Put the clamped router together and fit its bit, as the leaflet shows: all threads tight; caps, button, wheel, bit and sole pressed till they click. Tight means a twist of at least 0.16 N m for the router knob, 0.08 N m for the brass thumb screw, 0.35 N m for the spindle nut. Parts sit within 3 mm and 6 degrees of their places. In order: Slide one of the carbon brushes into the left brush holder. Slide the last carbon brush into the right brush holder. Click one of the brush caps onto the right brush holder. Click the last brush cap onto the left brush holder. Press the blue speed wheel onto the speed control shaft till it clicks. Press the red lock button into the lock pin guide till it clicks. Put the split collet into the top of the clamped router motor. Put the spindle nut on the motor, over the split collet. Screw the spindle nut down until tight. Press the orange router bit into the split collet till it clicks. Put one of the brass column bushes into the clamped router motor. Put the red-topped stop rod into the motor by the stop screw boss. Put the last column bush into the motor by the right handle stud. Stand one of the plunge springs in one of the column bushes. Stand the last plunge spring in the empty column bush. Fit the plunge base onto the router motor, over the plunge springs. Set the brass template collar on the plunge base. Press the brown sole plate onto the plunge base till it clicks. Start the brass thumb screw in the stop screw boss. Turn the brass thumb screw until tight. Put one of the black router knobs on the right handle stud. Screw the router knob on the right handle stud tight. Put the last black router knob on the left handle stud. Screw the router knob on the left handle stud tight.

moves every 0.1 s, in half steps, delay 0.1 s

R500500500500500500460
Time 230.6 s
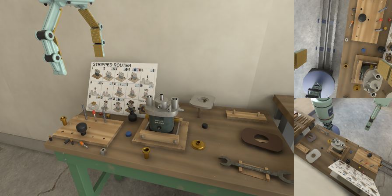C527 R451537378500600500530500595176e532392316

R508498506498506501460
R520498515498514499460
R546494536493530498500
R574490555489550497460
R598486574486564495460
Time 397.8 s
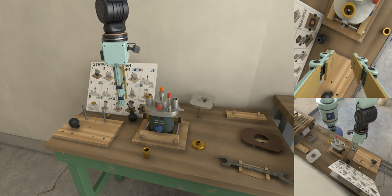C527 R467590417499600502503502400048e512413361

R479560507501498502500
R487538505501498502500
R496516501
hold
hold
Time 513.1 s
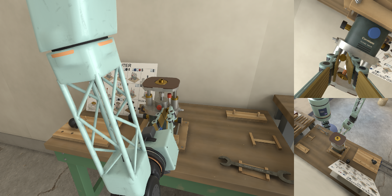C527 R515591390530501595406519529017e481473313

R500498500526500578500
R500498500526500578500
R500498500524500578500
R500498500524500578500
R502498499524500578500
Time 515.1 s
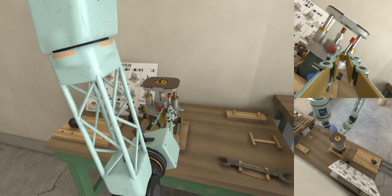C527 R515591390529500596588460473017e480474314

hold
hold
R502500499500500500510
R502500499500502500509
hold
R500500500498500492500
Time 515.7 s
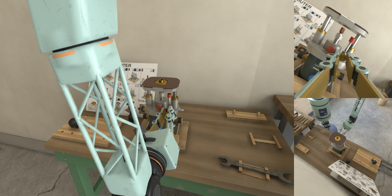C527 R516591390530500595588461472022e481474314

R498502501490500468500
R500502500480500439500
R500500500476500424500
R500500500476500422500
R500500500476500422500
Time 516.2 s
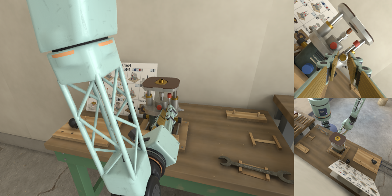C527 R516591390530500595561423481026e481474314

R500500500476500422500
R500500500476500422500
R500500500476500422500
R500500500476500422500
R500500500476500422500
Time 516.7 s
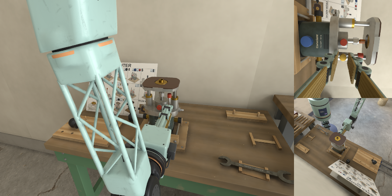C527 R516591390530500595494400502026e481474314

R500500500476500422500
R500500500476500422500
R500500500476500422500
R500500500476500422500
R500500500476500422500
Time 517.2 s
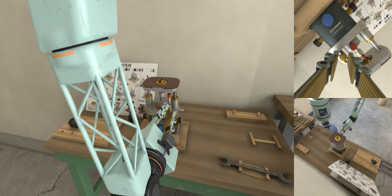C527 R516591390530500595425438523026e480474314

R500500500476500422500
R500500500476500422500
R500500500476500422500
R500500500476500422500
R500500500476500422500
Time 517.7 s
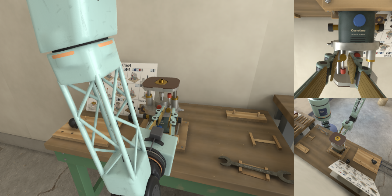C527 R516591390530500595405501530026e480474314

R500500500476500424500
R500500500476500422500
R500500500476500422500
R500500500476500422500
R500500500476500422500
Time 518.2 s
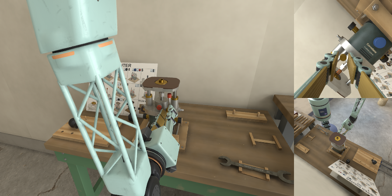C527 R516591390530500595432570522026e480474314

R500500500476500422500
R500500500476500422500
R500500500476500422500
R500500500476500422500
R500500500476500424500
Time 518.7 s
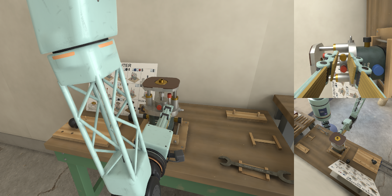C527 R516591390530499595497600502026e480474314

R500500500476500422500
R500500500476500422500
R500500500476500422500
R500500500476500422500
R500500500476500422500
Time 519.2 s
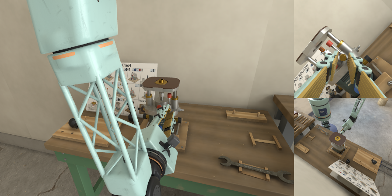C527 R516591390530500596569570479026e480474314

R500500500476500422500
R500500500476500424500
R500500500476500424484
R500500500481500443500
R500500500491500473500
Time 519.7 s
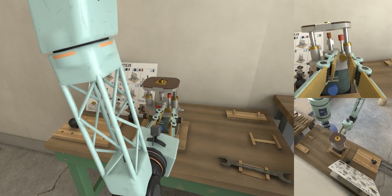C527 R516591390529500596595511471026e481474314

hold
hold
R500500500507500521500
R500500500515500552500
R500500500523500573500
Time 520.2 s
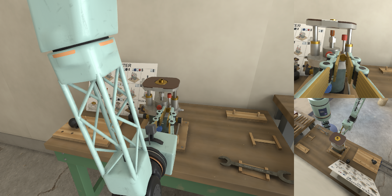C527 R516591391529500596594515471017e481474314

R500500500524500578500
R500500500524500576500
R500500500524500576500
R500500500524500578500
R500500500525500580500
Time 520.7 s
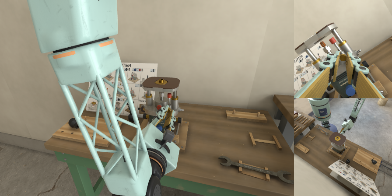C527 R516591391530500596553583484017e480474314

R500500500524500578500
R500500500524500578500
R500500500524500578500
R500500500524500578500
R500500500524500578500
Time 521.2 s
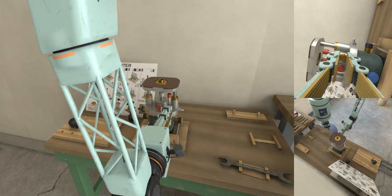C527 R516591391530500595491600503017e480474314

R500500500524500578500
R500500500524500578500
R500500500524500578500
R500498500524498578500
R500500500524500578500
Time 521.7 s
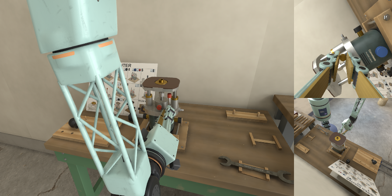C527 R516591391530500595423560524017e481474314

R500500500524500578500
R500500500524500578500
R500498500524500578500
R499500498524500578500
R499500498524500578500
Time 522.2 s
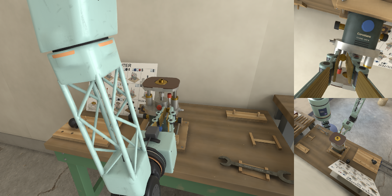C527 R516591391530500595405488530017e481473314

R499500498524500578500
R500500500524500578500
R500500500524500576500
R499500498524500578500
R499500498524500578500
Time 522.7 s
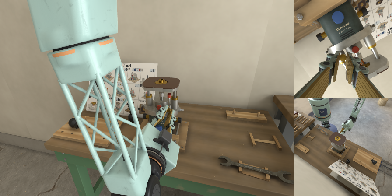C527 R515591391530500595434428521017e481473314

R499500498524500578500
R499500498524502578500
R499500498524500578500
R499500498524500578500
R499500498524500578500
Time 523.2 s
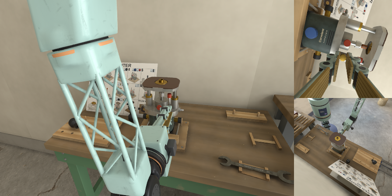C527 R516591391530500596500400500017e481474314

R499500498524502578500
R499500498524500578500
R501500498524500578500
R499500498524500578500
R499500498524500576500
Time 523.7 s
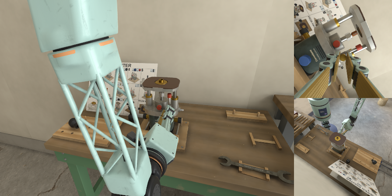C527 R516591391530500595571433478017e481474314

R499500498522500569500
R499500498512500540500
hold
hold
R499500498499500498510
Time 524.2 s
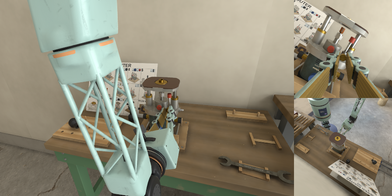C527 R516591391530500595588461473017e481474314

R500500500499500498509
hold
R500500500498500494500
R500500500489500466500
R500500500480500437500
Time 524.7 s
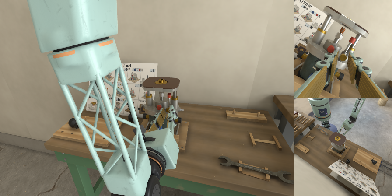C527 R515591391530500595583452474027e481474314

R500500500476500422500
R500500500476500422500
R500500500476500422500
R502500499476500422500
R500500500476500422500
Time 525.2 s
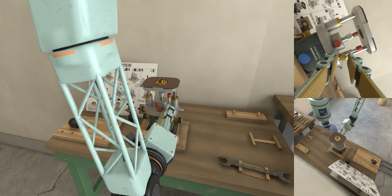C527 R516591391530500595529405491026e481474314

R500500500476500424500
R500500500476500424500
R500500500476500422500
R500500500476500422500
R500500500476500424500
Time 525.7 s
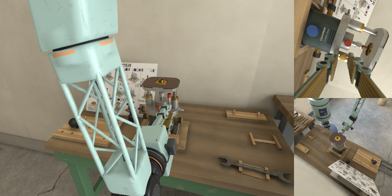C527 R516591391530500595459410513026e481473314

R500500500476500424500
R500500500476500422500
R500500500476500422500
R500500500476500422500
R500500500476500422500
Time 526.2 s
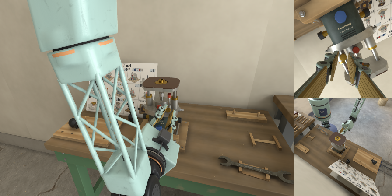C527 R516591391530500595411464528026e481474314

R500500500476500424500
R500500500476498424500
R500500500476498422500
R500500500476500422500
R500500500476500424500
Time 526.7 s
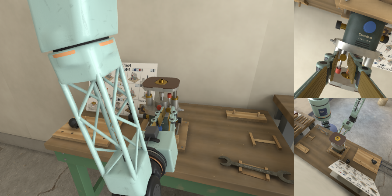C527 R516591391530500595412538528026e481474314

R500500500476500424500
R500500500476500422500
R500500500476500424484
R500500500485500448500
hold
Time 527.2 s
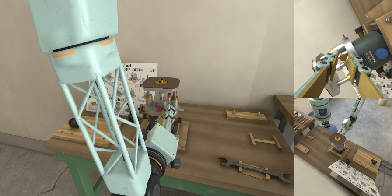C527 R516591391530500595452586515023e481474314

hold
R500500500501500504500
R500500500509500527500
R500500500517500558500
R500500500523500575500
